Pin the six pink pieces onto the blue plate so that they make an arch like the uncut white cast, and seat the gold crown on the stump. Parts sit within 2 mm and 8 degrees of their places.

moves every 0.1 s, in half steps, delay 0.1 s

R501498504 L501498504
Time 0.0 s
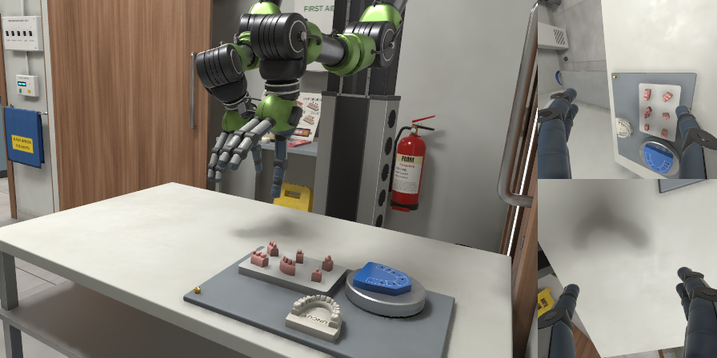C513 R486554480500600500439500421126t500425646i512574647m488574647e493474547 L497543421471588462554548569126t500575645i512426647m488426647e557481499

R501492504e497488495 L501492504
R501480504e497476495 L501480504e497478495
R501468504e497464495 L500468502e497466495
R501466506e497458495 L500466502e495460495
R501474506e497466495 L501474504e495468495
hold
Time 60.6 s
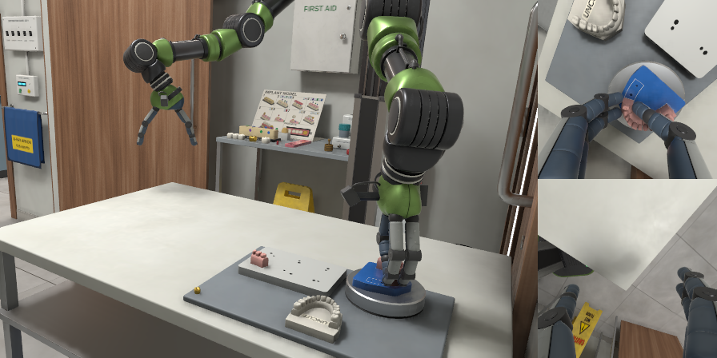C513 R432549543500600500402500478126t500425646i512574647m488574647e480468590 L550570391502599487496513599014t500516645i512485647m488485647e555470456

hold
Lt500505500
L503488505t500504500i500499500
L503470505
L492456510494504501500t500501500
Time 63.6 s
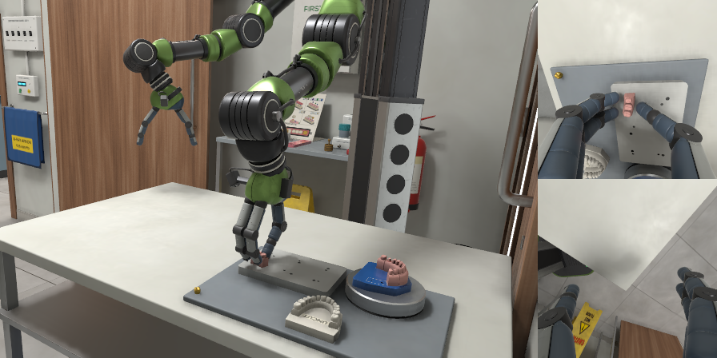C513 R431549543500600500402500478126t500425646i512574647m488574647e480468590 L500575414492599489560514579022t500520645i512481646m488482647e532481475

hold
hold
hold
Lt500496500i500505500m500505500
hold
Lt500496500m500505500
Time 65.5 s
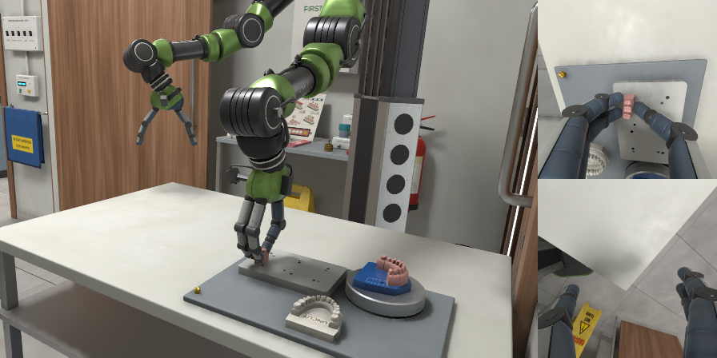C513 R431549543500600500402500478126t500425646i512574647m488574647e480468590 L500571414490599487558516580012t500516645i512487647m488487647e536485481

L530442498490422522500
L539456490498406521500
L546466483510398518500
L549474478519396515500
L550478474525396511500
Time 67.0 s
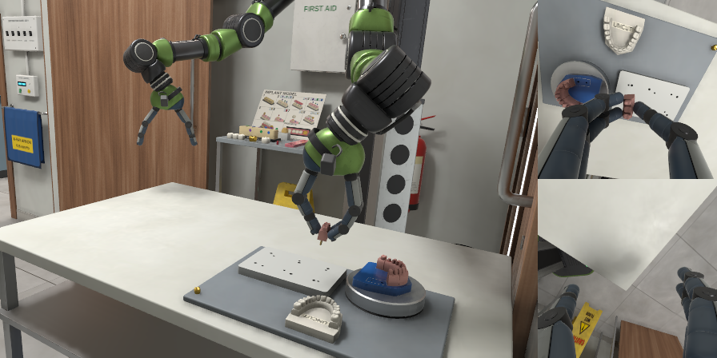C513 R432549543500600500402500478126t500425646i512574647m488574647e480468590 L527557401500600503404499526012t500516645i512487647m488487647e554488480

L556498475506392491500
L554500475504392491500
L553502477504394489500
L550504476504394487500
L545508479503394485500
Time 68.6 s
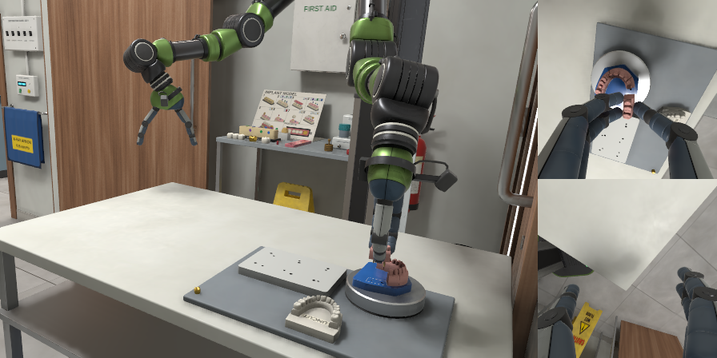C513 R432549543500600500402500478126t500425646i512574647m488574647e480468590 L545561392505599513464514408012t500516645i512487647m488487647e556492487

L505526507
L503526505
L503520504
hold
hold
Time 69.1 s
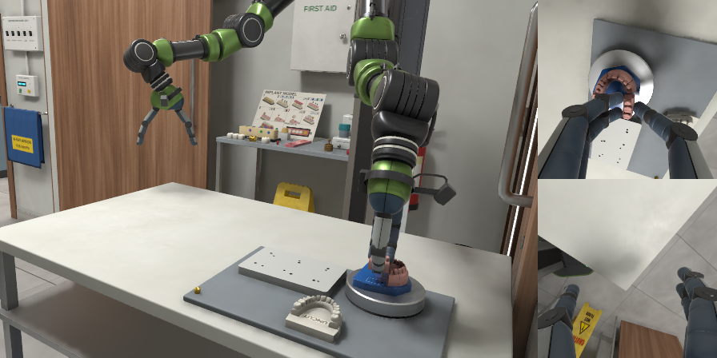C513 R432549543500600500402500478126t500425646i512574647m488574647e480468590 L545565393504599514463515408012t500516645i512487647m488487647e556491486

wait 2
L500500502
L500502502498500500500
L500506502
L502508502
L502510502
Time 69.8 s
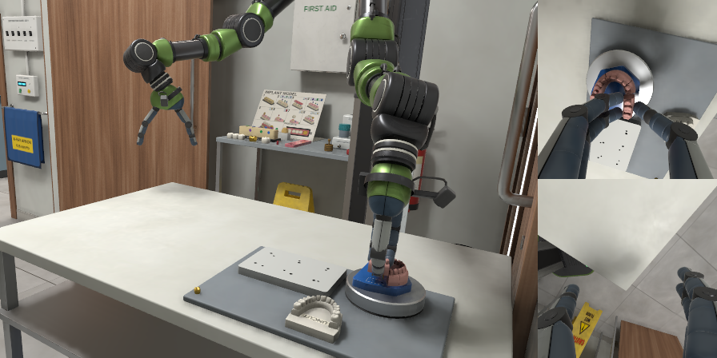C513 R432549543500600500402500478126t500425646i512574647m488574647e480468590 L545566392504599513463514408012t500516645i512487647m488487647e556491486

L502510502
L502508502
hold
hold
hold
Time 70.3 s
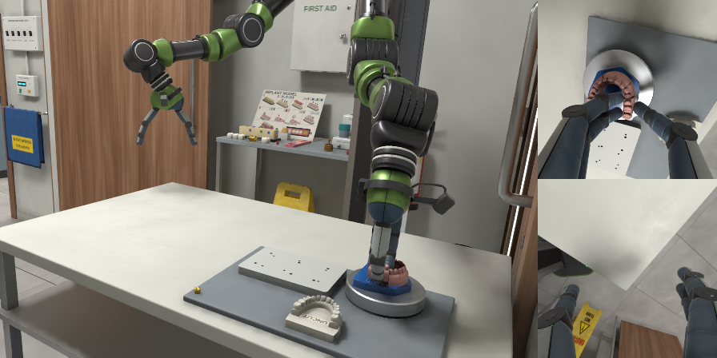C513 R432549543500600500402500478126t500425646i512574647m488574647e480468590 L545569392504599513463514408012t500516645i512487647m488487647e556491485

hold
L501502504
L501506504
L501508504
L500506502
L502504502
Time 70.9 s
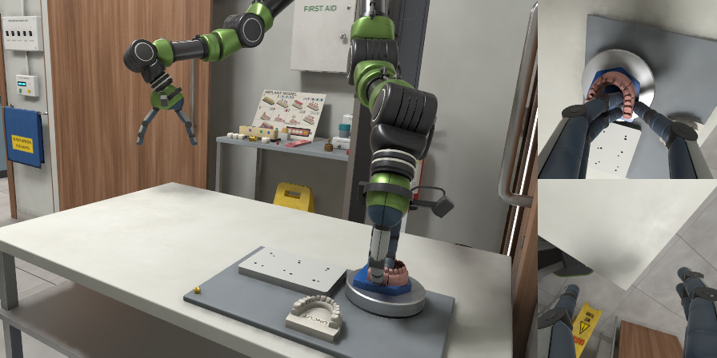C513 R432549543500600500402500478126t500425646i512574647m488574647e480468590 L545570392504599513463514408012t500516645i512487647m488487647e556491485

hold
hold
hold
R499514506495502507500 Lt500498499i500501499m500502499
R498530513489506516500 L500496502t500499500i500501500m500501500
R511552535483510526500 L501478504t500502500i500498500m500498500
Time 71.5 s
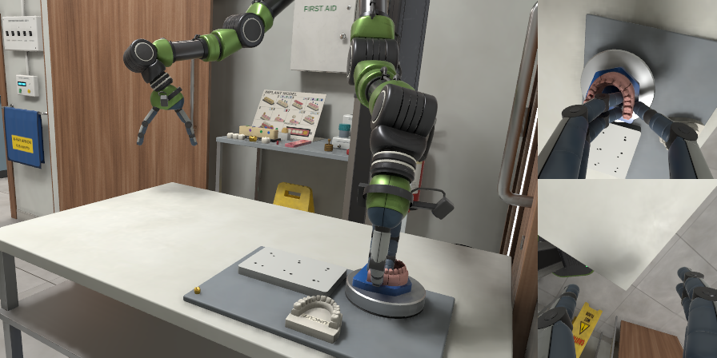C513 R431550543499600499402499479126t500425646i512574647m488574647e481470592 L545570392504599513463514408012t500516645i512486647m488487647e556491485

R528560558478512531500 L501454504500504500500t500503500i500497500m500497500
R557554584478512531500 L491418504498518502500t500504500i500496500m500496500
R582538606478510531500 L478386504497536505500i500496500m500495500
R602512616481510528500 L450366506495558507500t500501500
R613490618483508526500 L424360507493578507500
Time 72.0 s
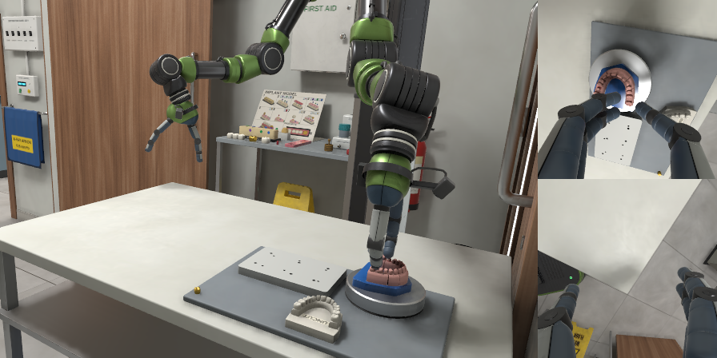C513 R439560556479597486403477488126t500425646i512574647m488574647e507494614 L543558392504599512454512412021t500520645i512482647m488482647e556492488

R616468614484508523500 L395368506491592508500
R617452607486508521500 L375378506491600506500
R613438598488506521500 L361392507491606504500
R605432589489506518500 L355402508493608504500
R588436572493504514500 L351416509492610502500
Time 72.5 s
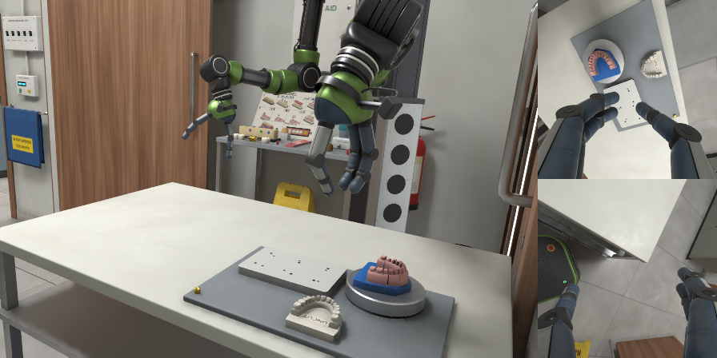C513 R460553577464590478408462496126t500425646i512574647m488574647e540500636 L522534393506600502410506456022t500520645i512481647m488480647e550489482

R566448554494504511500 L349426509492610500500
R541466533 L349436509491610498500
L353442509493608495500
R507492507 L365452508493604493500
L382460509494600491500
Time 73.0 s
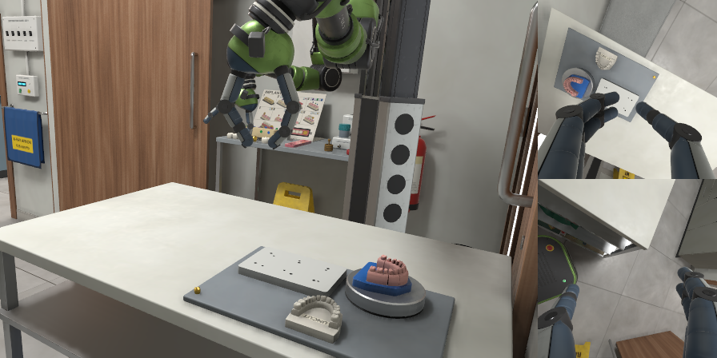C513 R471545586458587476410456499126t500425646i512574647m488574647e552498643 L493521394506599492404508528022t500520645i512481647m488480647e536479471

L414472509494584491500
L444482507495566493500
L473490505497540496500
hold
L498498502500508500500
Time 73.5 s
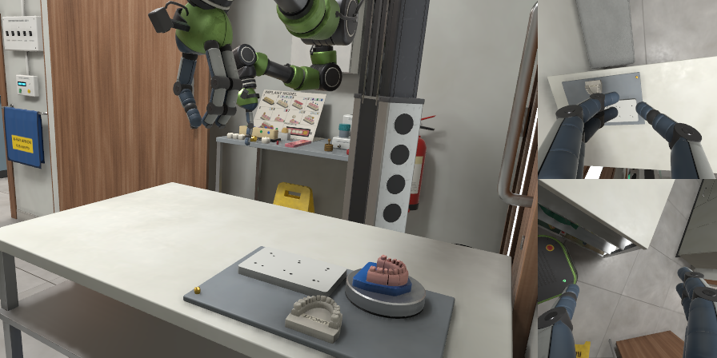C513 R470545586458587476410456499126t500425646i512574647m488574647e552498643 L478517394506599486428514568022t500520645i512481647m488480647e528472466

hold
hold
hold
hold
L503496504
R503498505
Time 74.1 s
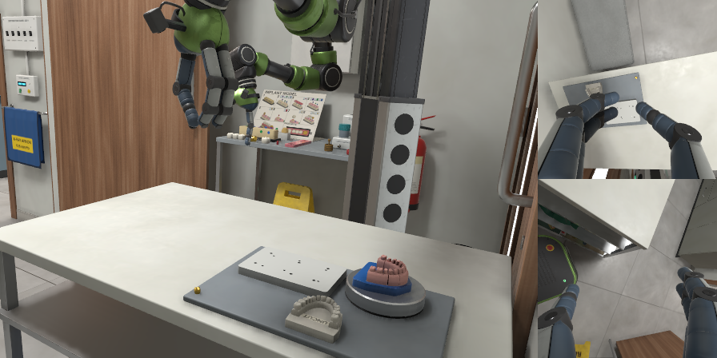C513 R471545586458587476410456499126t500425646i512574647m488574647e552498643 L478517394506599486430514570022t500520645i512481647m488480647e527471465

hold
hold
R503500504
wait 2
R503502504 L503500504
R503508504e500510498 L503508504e498508498
R503522504e498522498 L503520504e498520498
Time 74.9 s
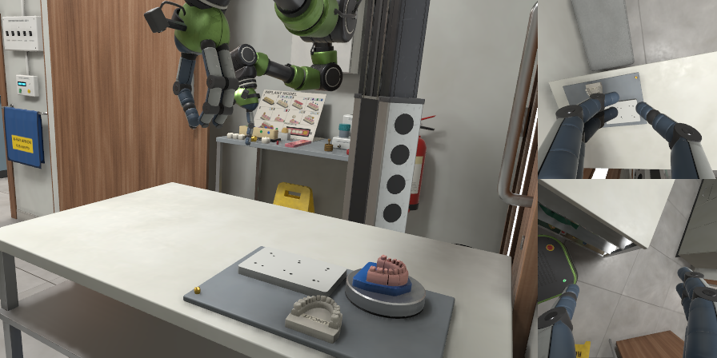C513 R471545586458587476410456499126t500425646i512574647m488574647e552498644 L478517394506599486430514570022t500520645i512481647m488480647e528471466

R500536502e498538498 L502534502e498536498
R500550502e498550498 L500548502e498546498
R500564502e500556500 L500562502e498554500
R502566502e500558500 L500564502e500558500
R503564504e500558500 L503562504e500558500
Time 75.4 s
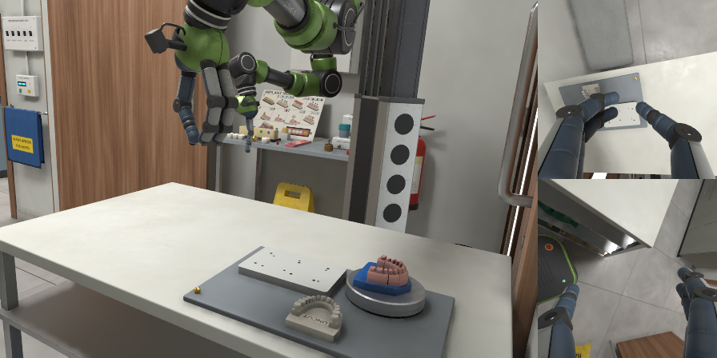C513 R471552586458587476410456499126t500425646i512574647m488574647e552505643 L478524394506599486430514570022t500520645i512481647m488480647e528478465

R503558504e500558500 L503556504e500556500
R503558504e500556498 L503556504e500556500
R500554502e498556498 L502552502e498554498
R500556502e498556498 L500554502e498554498
R500556502e498556498 L500554502e498554498
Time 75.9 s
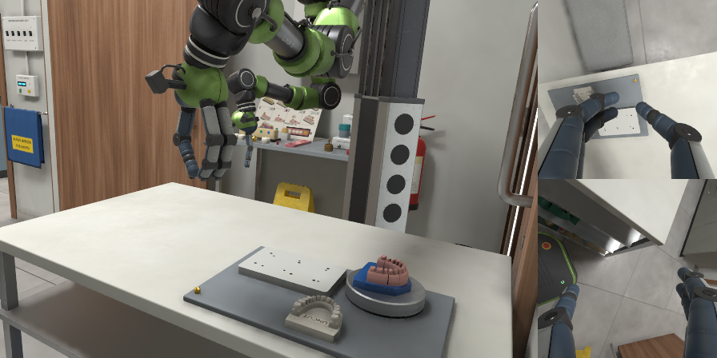C513 R471564586458587476410456499126t500425646i512574647m488574647e553516644 L478536394506599486430514570022t500520645i512481647m488480647e528489466

R502554502e498556498 L501552504e498554498
R502554502e498556498 L503552504e500554500
R502552502e498556498 L503550504e500554500
R500554502e500556498 L502552502e500554498
R500554502e498556498 L502552502e498554498
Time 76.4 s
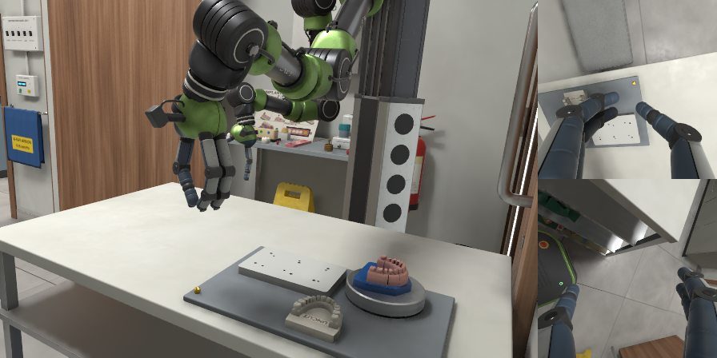C513 R471576586458587476410456499126t500425646i512574647m488574647e553529644 L478548394506599486430514570022t500520645i512481647m488480647e528502466

R500554502e500556498 L500554502e498554498
R500554502e500556498 L500552502e498554498
R502550502e500556498 L501548504e498554498
R503542504e498556498 L503540504e498554498
R503528504e498542498 L503526504e498540498
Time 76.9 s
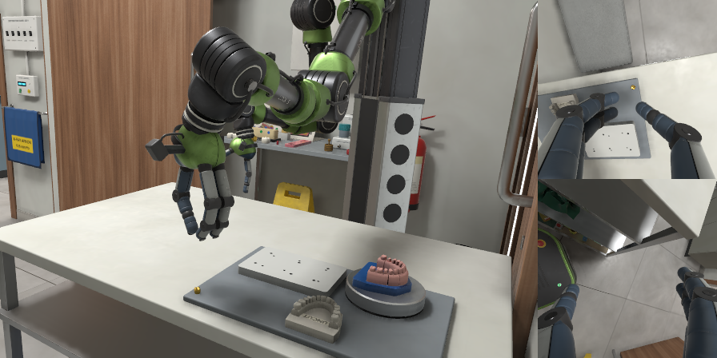C513 R471586586458587476410456499126t500425646i512574647m488574647e552538644 L478558394506599486430514570022t500520645i512481647m488480647e528511466

hold
hold
hold
hold
Lt500502501i500498500m500498500
Lt500514504i500486503m500486503
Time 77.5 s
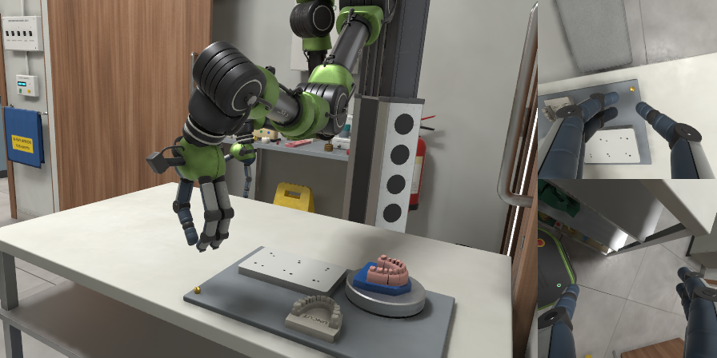C513 R471590586458587476410456499126t500425646i512574647m488574647e552543644 L478562394506599486430514570023t500520646i512481647m488480647e528516465

Lt500534505i500468504m500468504
Lt500545501i500454501m500454501
Lt500537497i500463497m500463497
Lt500525495i500474495m500475495
Lm500488496
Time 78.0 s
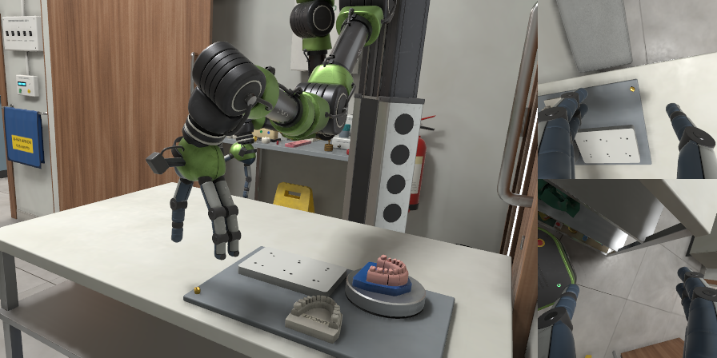C513 R471590586458587476410456499126t500425646i512574647m488574647e552543644 L478562394506599486430514570120t500569647i512432648m488432649e528516465

hold
hold
L502506502t500493500i500507500m500507500
L502512502t500488500i500512500m500512500
L502518502i500511500m500511500
L502522502t500491499i500510499m500510499
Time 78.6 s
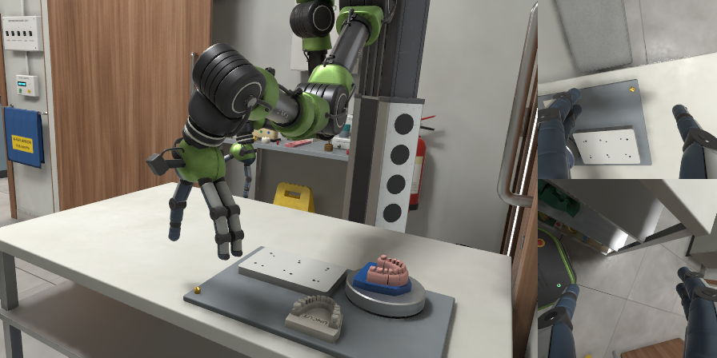C513 R471590586458587476410456499126t500425646i512574647m488574647e552543644 L478563394506599486430514570113t500566646i512436647m488436647e528516466

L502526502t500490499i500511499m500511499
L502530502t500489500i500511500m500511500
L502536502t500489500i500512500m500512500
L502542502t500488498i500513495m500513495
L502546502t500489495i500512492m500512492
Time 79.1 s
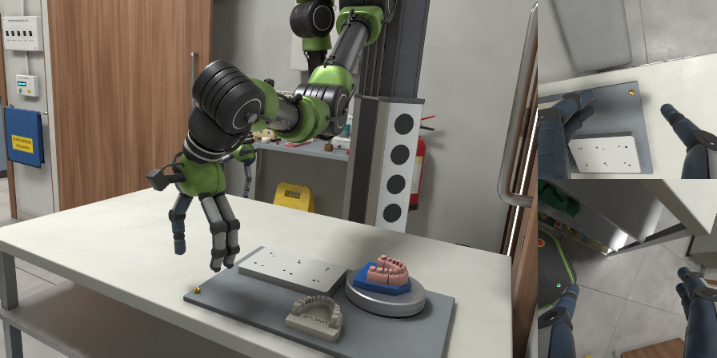C513 R471590586458587476410456499126t500425646i512574647m488574647e552543644 L478568394506599486430514570085t500552646i512450647m488450647e528516466

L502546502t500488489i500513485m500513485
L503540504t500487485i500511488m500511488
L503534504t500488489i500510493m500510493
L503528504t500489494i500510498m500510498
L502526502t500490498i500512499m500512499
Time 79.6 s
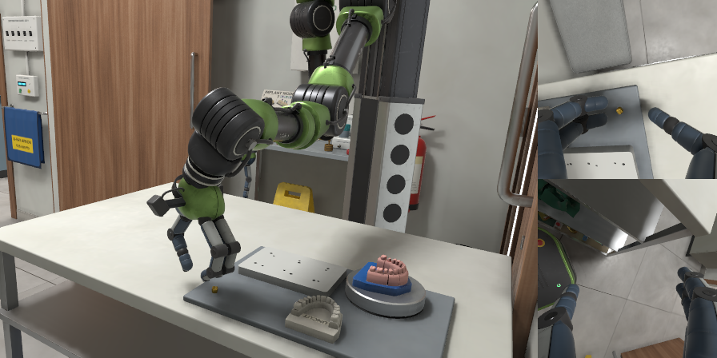C513 R471590586458587476410456499126t500425646i512574647m488574647e552543644 L478578394506599486430514570042t500531630i512472631m488472631e528517466

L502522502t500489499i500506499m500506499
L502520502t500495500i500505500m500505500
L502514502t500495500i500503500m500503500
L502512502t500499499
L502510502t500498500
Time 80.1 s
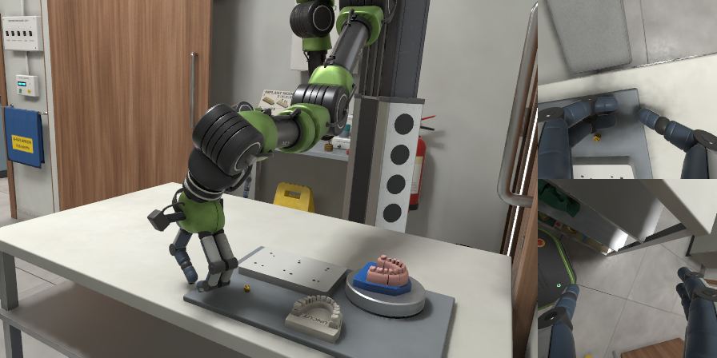C513 R471590586458587476410456499126t500425646i512574647m488574647e552543644 L478582394506599486430514570021t500520629i512482631m488482631e528516466

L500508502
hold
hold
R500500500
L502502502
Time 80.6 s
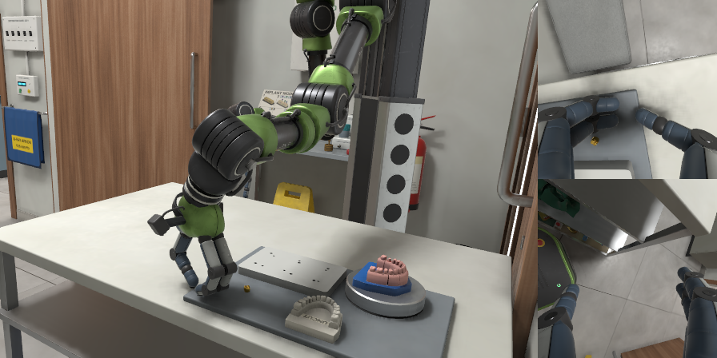C513 R471590586458587476410456499126t500425646i512574647m488574647e552543644 L478583394506599486430514570019t500518629i512482631m488482630e528516466

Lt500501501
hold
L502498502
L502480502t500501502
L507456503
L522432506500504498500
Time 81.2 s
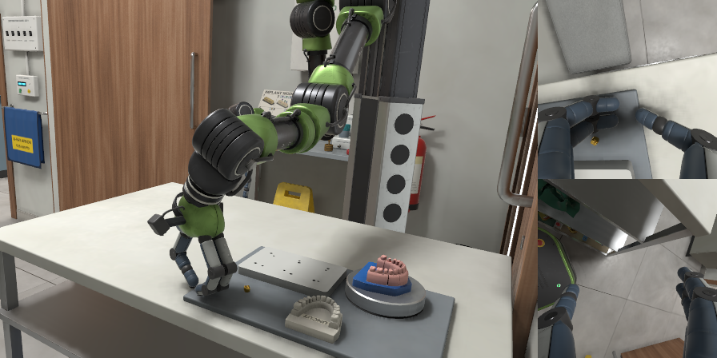C513 R471590586458587476410456499126t500425646i512574647m488574647e552543643 L478582394506599486430514570019t500519630i512482631m488482630e528517466

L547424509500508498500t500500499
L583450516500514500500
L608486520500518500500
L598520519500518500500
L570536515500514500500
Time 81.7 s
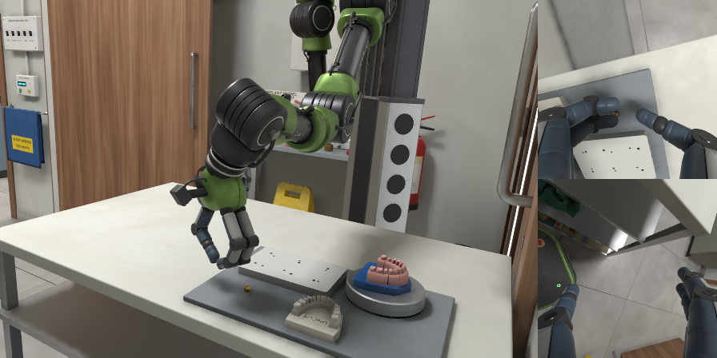C513 R471590586458587476410456499126t500425646i512574647m488574647e552543643 L491573396505599485436515575019t500519629i512482631m488482630e536523470

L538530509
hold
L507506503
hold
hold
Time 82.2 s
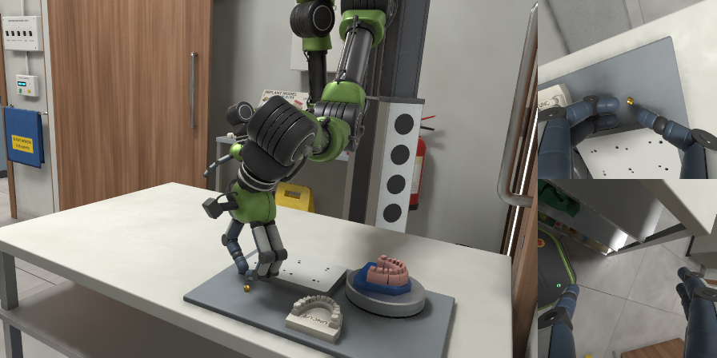C513 R471590586458587476410456499126t500425646i512574647m488574647e552543643 L497578397504599485439515578019t500519629i512482631m488482630e538525472

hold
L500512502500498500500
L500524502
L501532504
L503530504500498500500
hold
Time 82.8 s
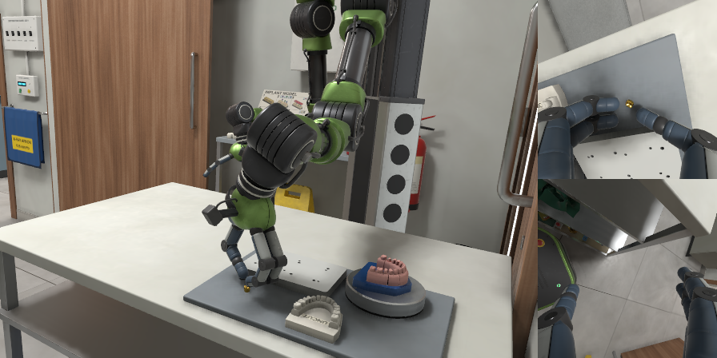C513 R471590586458587476410456499126t500425646i512574647m488574647e552543643 L497582397504599485439514578019t500519629i512482631m488482630e538525472

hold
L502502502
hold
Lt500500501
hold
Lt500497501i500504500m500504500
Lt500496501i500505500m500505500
